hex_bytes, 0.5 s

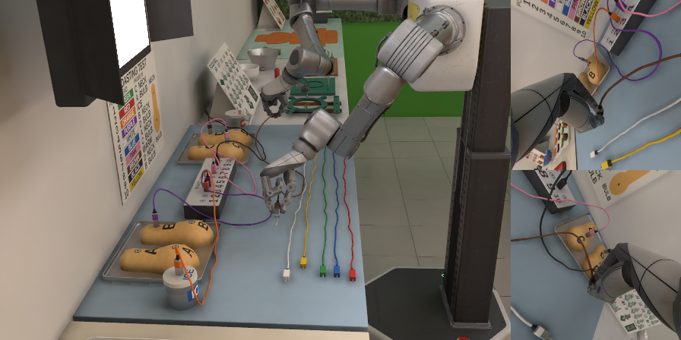R 38 667 1951, 7 90 43, -100 7 1, 1, tips 17 38 134, 17 62 135, 7 48 68, -11 47 60. L 22 712 1347, -6 89 -45, 100 2 -7, 2, tips 16 -38 134, 17 -63 135, 7 -48 67, -11 -46 60. Base. Camera 801, -2 41 91, 100 5 0

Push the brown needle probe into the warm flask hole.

AD4A4541B7D2C486F3FFB8008008008008008008008008008008008008257DB6EE7F4BCA79CFFF80D7E07FB8068267F6800800800800800800800800800
